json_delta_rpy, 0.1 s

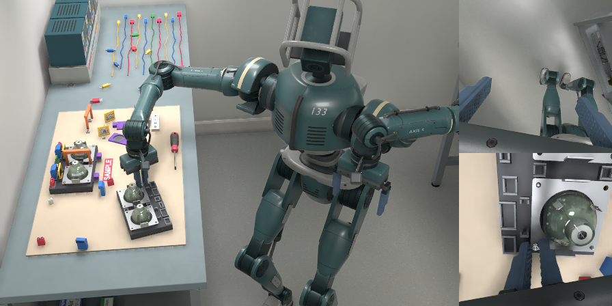R 418 -394 53, 0 0 -100, 95 -31 0, 12. L 366 316 323, 0 0 -100, 0 -100 0, 110. Base. Camera 1443 740 1339, -63 -48 -61, -60 80 -1

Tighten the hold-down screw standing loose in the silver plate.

{"right": {"position": {"x": 0.2, "y": -0.1, "z": -0.4}, "rotation": {"roll": -0.1, "pitch": 0.0, "yaw": 11.5}}}
